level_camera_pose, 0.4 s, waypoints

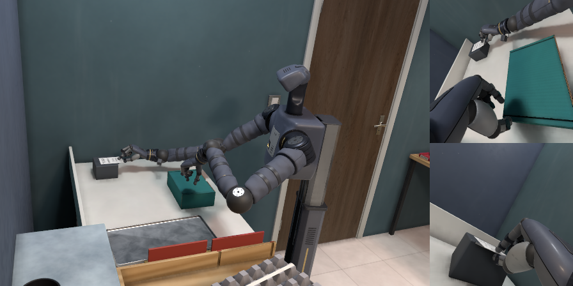R -403 853 1873, -82 49 -29, -50 -87 -7, 0, tips 15 37 125, 17 53 126, 6 44 74, -10 40 66, -21 39 59. L -24 794 1585, 0 100 0, 78 0 -62, 16, tips 15 -25 124, 15 -69 125, 7 -43 74, -10 -40 66, -22 -39 59. Base. Camera 932, 4 36 93, 99 -10 0
R399713718418549471450413493000t500500500i500500500m500500500r500500500l500500500 L494698646500600500578500438016t500500500i500500500m500500500r500500500l500500500 B500500500

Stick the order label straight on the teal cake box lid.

R399713718418550472450414493000t502520492i504477491m500500497r501500497l501500497 L494699646500600500578500438017t500501500r500500499
